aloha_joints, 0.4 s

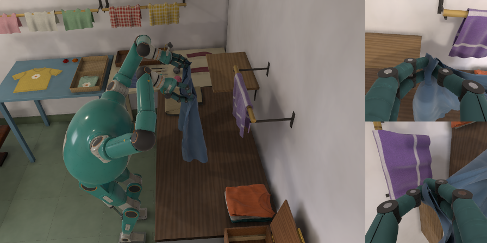R joints 145 64 -60 110 82 -103 -106, 479 -103 1319, 82 1 -58, -58 -2 -82, 0, tips 0 -6 146, 12 4 148, -12 6 147. L joints 149 81 -68 123 -102 93 -16, 476 176 1322, 91 0 -42, 1 -100 1, 1, tips 0 14 145, 12 -4 146, -12 -4 146. Torso joints 419. Base. Camera 447 -1220 2170, 0 74 -67, 100 -4 -5
[2.594, 1.415, -1.181, 2.151, -1.772, 1.622, -0.271, 0.01, 0.000, 0.014, 0.145, 0.012, -0.004, 0.146, -0.012, -0.004, 0.146, 2.527, 1.113, -1.047, 1.924, 1.431, -1.805, -1.841, 0.00, 0.000, -0.006, 0.146, 0.012, 0.004, 0.148, -0.012, 0.006, 0.147, 0.419, 0.000, 0.000, 0.000]

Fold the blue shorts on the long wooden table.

[2.594, 1.415, -1.180, 2.151, -1.771, 1.623, -0.271, 0.00, 0.000, -0.007, 0.135, 0.012, 0.011, 0.138, -0.012, 0.012, 0.138, 2.527, 1.114, -1.047, 1.924, 1.431, -1.805, -1.840, 0.00, 0.000, 0.018, 0.132, 0.012, -0.016, 0.137, -0.012, -0.012, 0.138, 0.419, 0.000, 0.000, 0.000]
